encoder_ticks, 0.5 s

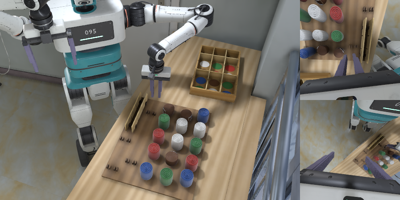R joints 149 34 -110 95 -41 102 -122, 361 -161 1247, 0 0 -100, 1 100 0, 128. L joints 103 65 -110 135 -92 81 44, 318 247 916, -1 1 -100, -43 -91 -1, 22. Torso joints 378. Base. Camera 1249 -84 1935, -65 21 -73, 31 95 0
3747,2433,793,3130,1576,3207,664,128,3216,2784,791,3582,998,2965,2551,22,378,0,0,2048

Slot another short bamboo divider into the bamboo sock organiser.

3748,2431,794,3125,1578,3211,663,128,3149,2569,781,3545,939,2894,2622,22,376,0,0,2048
